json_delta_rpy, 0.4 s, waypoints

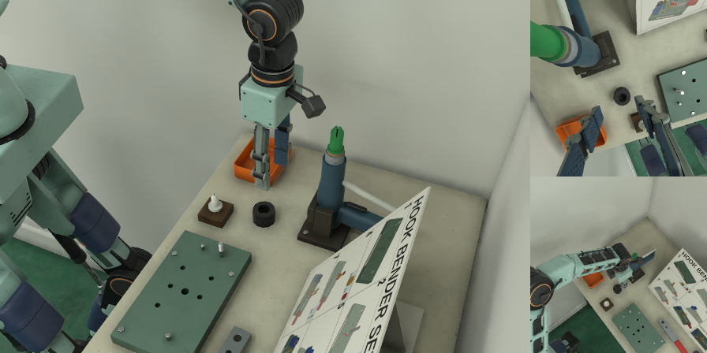R 497 88 135, 0 0 -100, -22 -98 0, 56. Base. Camera 682 -602 791, -20 70 -69, 96 27 0

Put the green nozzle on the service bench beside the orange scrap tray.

{"arm": {"position": {"x": 63.1, "y": 5.6, "z": 123.5}, "rotation": {"roll": -0.1, "pitch": 0.2, "yaw": 0.1}}}
